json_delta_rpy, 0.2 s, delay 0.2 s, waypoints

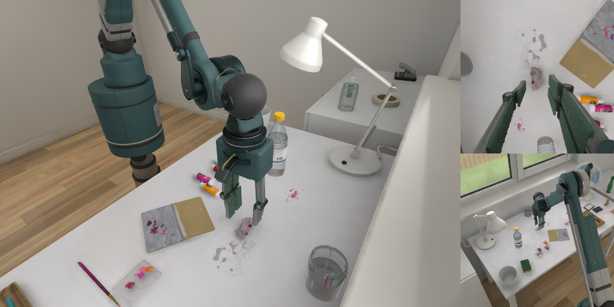R 444 -799 61, 0 0 -100, -74 68 0, 56. Camera 361 -1244 542, 9 82 -56, 99 -14 -4

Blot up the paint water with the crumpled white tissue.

{"arm": {"position": {"x": -1.3, "y": -4.1, "z": -29.8}, "rotation": {"roll": 0.0, "pitch": 0.0, "yaw": 0.5}}}
